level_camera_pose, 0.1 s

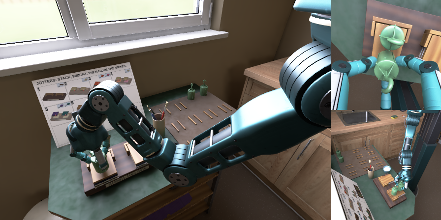R -221 422 329, -5 100 7, 98 4 17, 38, tips 0 -27 151, 25 14 151, -23 13 151. Base. Camera 551, -1 59 81, 100 2 0
R445606332495600507598504517038t500500500i500500500m500500500 B500500500

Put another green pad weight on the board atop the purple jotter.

R444609333492599508598507517023t501515494i478484487m519493491
